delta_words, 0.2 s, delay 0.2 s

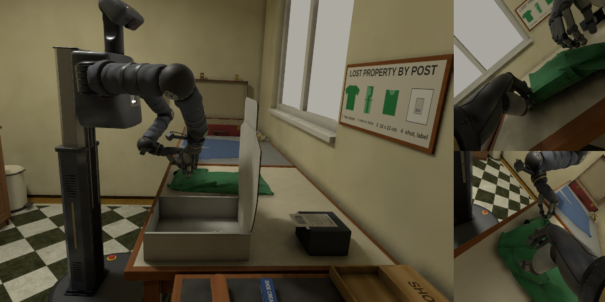R -145 374 1148, 1 100 -2, -35 2 94, 38, tips 15 21 124, 21 73 125, 4 73 125, -12 74 122, -28 76 109. L -186 412 1352, 59 80 -7, -80 59 9, 0, tips 16 -47 121, 22 -59 126, 4 -56 124, -12 -51 121, -28 -53 110. Base. Camera 442, 1 23 97, 100 -5 0

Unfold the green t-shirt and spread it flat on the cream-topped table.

R left 8 down 12 away 7 ccw 15 close 1t500500500i500500500m500499500r500500500l500500500 L near 1t502482491i498517493m500506497l500500500 B500500500
